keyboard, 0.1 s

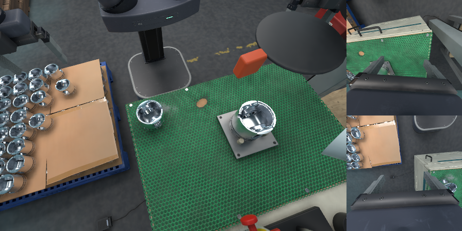R -360 318 287, 0 100 0, 95 0 30, 110. L 384 352 429, -8 96 -29, 99 10 5, 110. Camera 1279, -2 92 39, 100 2 0

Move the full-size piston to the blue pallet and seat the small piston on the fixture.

L> a7 f4 s12 k3 e2 j1
